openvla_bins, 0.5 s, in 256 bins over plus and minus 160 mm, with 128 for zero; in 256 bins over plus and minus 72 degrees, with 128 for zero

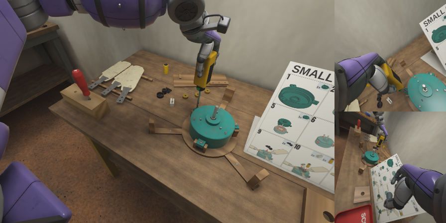R 478 75 161, 0 68 73, -34 -69 64, 16, tips 17 25 106, 17 69 108, 6 44 74, -10 40 66. L 115 -127 482, 4 71 71, -60 58 -55, 36, tips 12 -19 124, 21 -70 126, 4 -71 126, -12 -67 122. Base. Head 32 47. Camera 491, 0 -68 -73

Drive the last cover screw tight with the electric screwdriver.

128 128 128 128 128 128 43 128 128 128 128 128 128 128 128 128 128 128 128 127 126 129 128 63 58 56 129 132 130 128 127 128 129 127 128 128 128 128 128 128 128 128 128
